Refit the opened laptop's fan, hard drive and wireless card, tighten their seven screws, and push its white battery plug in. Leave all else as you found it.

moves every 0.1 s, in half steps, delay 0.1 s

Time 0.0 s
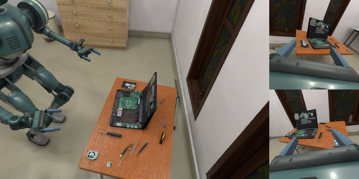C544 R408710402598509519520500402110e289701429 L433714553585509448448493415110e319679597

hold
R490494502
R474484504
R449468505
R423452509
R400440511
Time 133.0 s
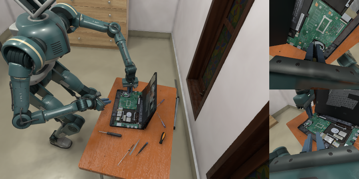C544 R468730457564547560569500427014e364697392 L501747490500600500402500482009e471651546

L497514501500508500500
L500512500500550500500
L500508500500596500500e502500496
L500508500500620500500e502500496
L500508500500624500500e502502496
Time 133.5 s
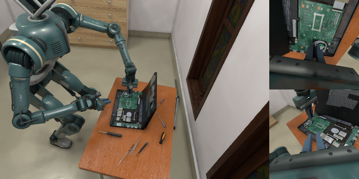C544 R468730457564547560568500427014e364698392 L501748490500600500407500538009e471651545

L500508500500624500500e499504497
L500508500500624500500e500504496
L501508498500624500500e500504496
L501508498502626501500e498506495
L501508498500624500500e499506497
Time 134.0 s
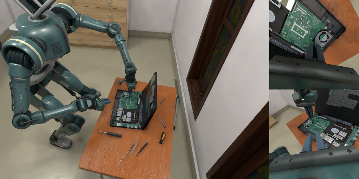C544 R468730457564547560569500427014e364697392 L501749490500600500492500600009e471651545

L498508499500626500500e498504499
L498508499500626500500e500504500
L498508499502626501500e499504497
L498508499501626503500e499504497
L498508499501624503500e497504497
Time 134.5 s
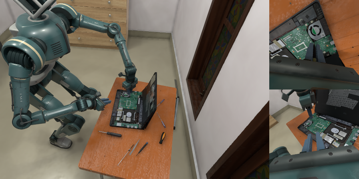C544 R468730457564547560568500427014e364698392 L501749490500600500586500550009e471651544

L497508501500624500500e498502499
L497508501500624500500e500502500
L497508501500624500500e500504500
L497506501502626501500e500504500
L497506503502626501500
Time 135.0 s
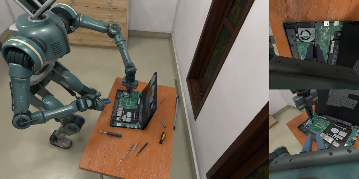C544 R468730457564547560568500427014e364697392 L501749490500600500583500445009e471651545

L498506504502624501500
L499506502500626500500e500502500
L501506503500626500500
L501506503500624500500e501500498
L501506503500626500500
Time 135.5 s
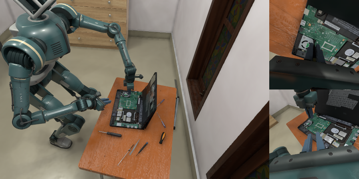C544 R468730457564547560568500427014e364698392 L501749490500600500488500401009e471651545

L500506500500624500500
L500506500502616501500e497500497
L500500500500576500500
L500494500
L500492500500506500500
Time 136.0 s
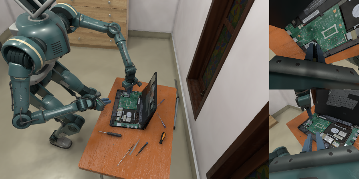C544 R468730457564547560569500427014e364697392 L501748491500600500421500438009e471651545

L500494500
hold
hold
L500500500500450500500
L501500498498400499500e500498500
L500500500498378499500
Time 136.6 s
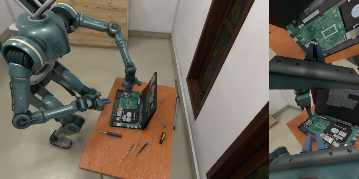C544 R468730457564547560569500427014e364697392 L501748490500600500437500422009e471650545

L500500500500378500500
L500500500500378500500e501500498
L501500498500376500500
L501500498500376500500e502498496
L500500500500376500500
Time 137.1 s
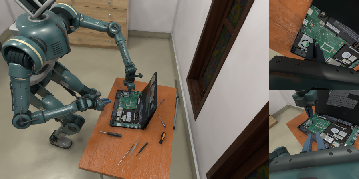C544 R468730457564547560568500427014e364698392 L501748490500600500542500409009e471651545

L500500500499376497500
L501500498498378499500e501496498
L501500498500378500500
L503498499500376500500
L500500500500376500500e497502501
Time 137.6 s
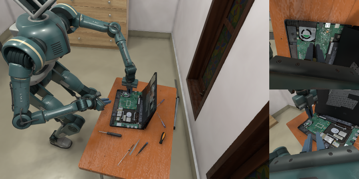C544 R468730457564547560568500427014e364698392 L501748490500600500600500497009e471650545

L501500503498376499500
L500500500498376499500e500498500
L499502502500376500500
L500500500500376500500
L500500500500378500500e500498500
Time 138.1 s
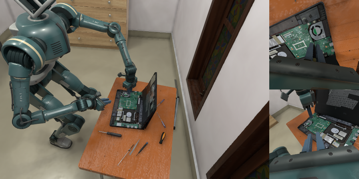C544 R468730457564547560569500427014e364697392 L501748490500600500546500589009e471651545

L501500503498378499500
L502500501498376499500e502496501
L499500502500376500500
L500500500500376500500
L500502500500378500500e500500500
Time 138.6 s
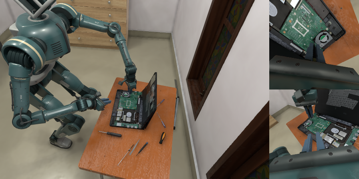C544 R468730457564547560568500427014e364697392 L501748490500600500441500580009e471651545

L499504502498376499500
L498504499499376497500
L498504499500394500500e499500497
L500506500500476500500
L502506501500566500500
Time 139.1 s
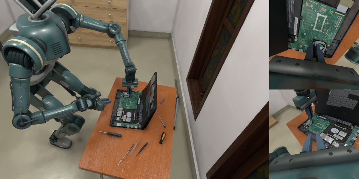C544 R468730457564547560568500427014e364698392 L501749491500600500400500494009e471651545

L500506500502612501500
L500506500502624501500e498502495
L500506500500624500500
L500506500500624500500
L500506500500626500500e502500496
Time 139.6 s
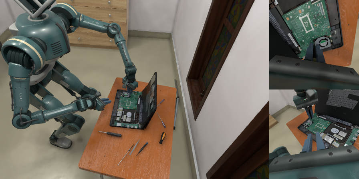C544 R468730457564547560569500427014e364697392 L501749490500600500440500580009e471652545

L500506500502626501500
L500506500502626501500
L500506500500626500500e501504498
L500506500500626500500
L500506500500626500500
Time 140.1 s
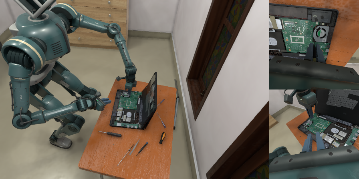C544 R468730457564547560568500427014e364698392 L501749490500600500546500589009e471651545

L498506499502626501500e497502497
L498506499502624501500
L497506501500624500500e501500498
L499506502500626500500
L499506502500626500500
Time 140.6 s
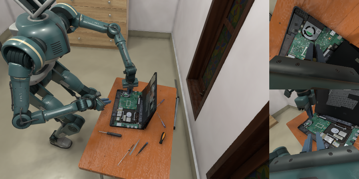C544 R468730457564547560569500427014e364697392 L501749490500600500600500498009e471651545

L499506502502626501500e499500497
L499506502500626500500
L499506502500626500500
L499506502500626500500e500500500
L500506500501626498500
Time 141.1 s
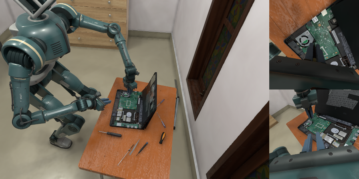C544 R468730457564547560569500427014e364697392 L501749490499600500542500409009e471651545

L502506501501624498500
L499506502500626500500e500502500
L499506502500626500500
L499504502502618501500
L500498500502576501500
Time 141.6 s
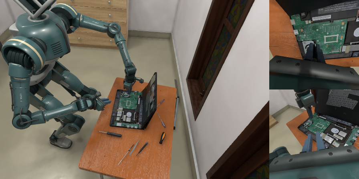C544 R468730457564547560568500427014e364697392 L501749490500600500437500422009e471651545

L500492500
hold
L500496500
hold
hold
L499500502500452500500e501494498
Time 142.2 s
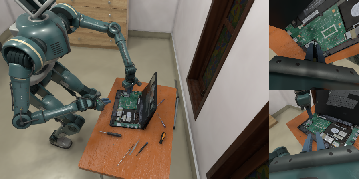C544 R468730457564547560569500427014e364697392 L501748490500600500422500438009e471651545

L499500502498402499500
L498500499498378499500e500498500
L498502499500378500500
L501500498500378500500e502500496
L501500498500376500500
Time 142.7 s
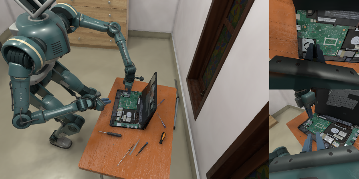C544 R468730457564547560569500427014e364697392 L501748491500600500499500400009e471650545

L501500498498376499500e501498498
L501500498498376499500
L501500498500378500500
L500500500500376500500e501500498
L501500498500376500500
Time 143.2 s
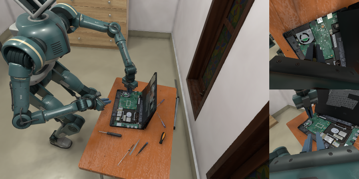C544 R468730457564547560569500427014e364697392 L501748490500600500589500454009e471651545

L501500498500376500500
L502500501500378500500e501498498
L501500503500376500500
L502500501498378499500
L502500501498376499500e500498500
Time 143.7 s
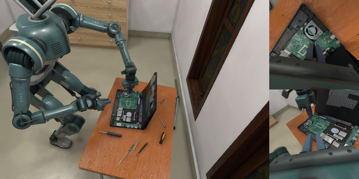C544 R468730457564547560568500427014e364698392 L501748490500600500580500560009e471651545

L502500501500376500500
L502500501500378500500
L499502502500378500500e499500502
L499500502501376498500
L499498502499378497500
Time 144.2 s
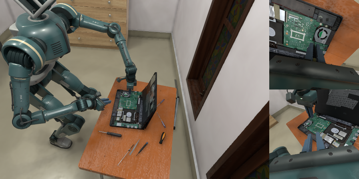C544 R468730457564547560569500427014e364697392 L502748491500600500481500598009e471651545

L499500502498376499500e501498503
L499502502498376499500
L498502499500376500500
L497504501500378500500e498502499
L499506502498392499500
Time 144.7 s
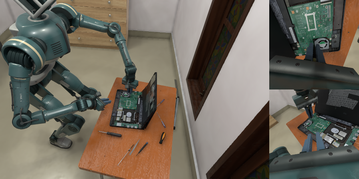C544 R468730457564547560568500427014e364697392 L501748491500600500404500527009e471651545

L500506500500474500500
L500508500500566500500e500504496
L500508500500614500500e502500495
L500508500500624500500e502502496
L500508500502628501500e499506497
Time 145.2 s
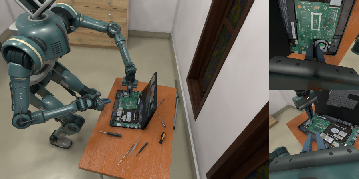C544 R468730457564547560569500427014e364698392 L501749491500600500411500546009e471651545

L500508500502628501500e497506497
L500508500502626501500e498504495
L500508500500626500500e500504496
L498508499500628500500e501504498
L498508499502628501500e499506497
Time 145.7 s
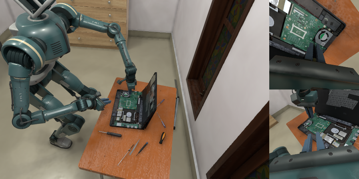C544 R468730457564547560569500427014e364697392 L502749490500600500503500600009e471651545

L498506499502626501500e500506496
L498508499502626501500
L498508499502626501500
L497506501500626500500e501502498
L497506501500628500500
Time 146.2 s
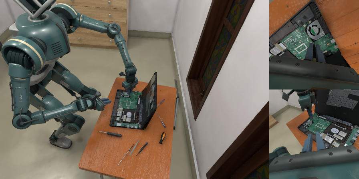C544 R468730457564547560568500427014e364697392 L501749490500600500591500542009e471651544

L497506501500626500500
L497506501502628501500e500502496
L497506501502628501500
L497506501502626501500
L498506504500626500500e500500500
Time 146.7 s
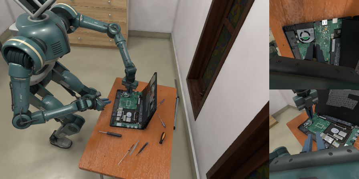C544 R468730457564547560569500427014e364697392 L501749490500600500577500437009e471652545

L498506504500628500500
L499506502500626500500
L499506502500626500500e500502500
L501506503500626500500
L501506503500626500500
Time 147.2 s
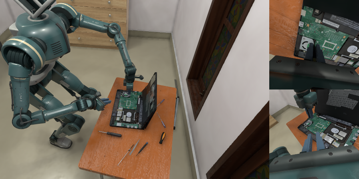C544 R468730457564547560569500427014e364697392 L501749491500600500477500403009e471651545

L501506503500620500500e501502498
L500500500500578500500
L500494500501532498500
L500492500
L499494502500502500500
